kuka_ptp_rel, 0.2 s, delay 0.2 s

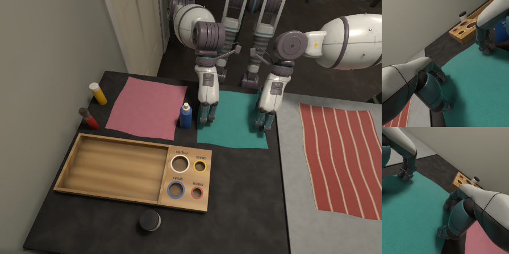R joints 15 16 -19 122 6 -78 17, 549 -115 21, 2 1 -100, 99 16 2, 59, tips 21 18 153, 30 97 155, 6 97 154. L joints 75 43 -99 123 15 -81 96, 533 73 21, 1 1 -100, -100 -5 -1, 59, tips 21 -17 153, 30 -97 155, 6 -98 155. Torso joints 524. Base. Camera 970 -109 625, -49 -7 -87, -21 98 4

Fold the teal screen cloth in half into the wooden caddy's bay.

R: PTP_REL {A1 -0.33, A2 0.10, A3 0.05, A4 0.31, A5 -0.04, A6 0.03, A7 0.04}
R: GRIP(45.2)
R: SET_thumb({thumb_x 0.2, thumb_y 2.2, thumb_z -0.1})
R: SET_index({index_x 0.0, index_y -3.2, index_z 0.0})
R: SET_middle({middle_x 0.0, middle_y -3.0, middle_z 0.0})
L: PTP_REL {A1 -0.16, A2 0.06, A3 -0.03, A4 0.29, A5 -0.20, A6 -0.24, A7 0.10}
L: GRIP(46.0)
L: SET_thumb({thumb_x 0.1, thumb_y -1.2, thumb_z 0.0})
L: SET_index({index_x 0.0, index_y 3.0, index_z 0.0})
L: SET_middle({middle_x 0.0, middle_y 3.1, middle_z 0.1})
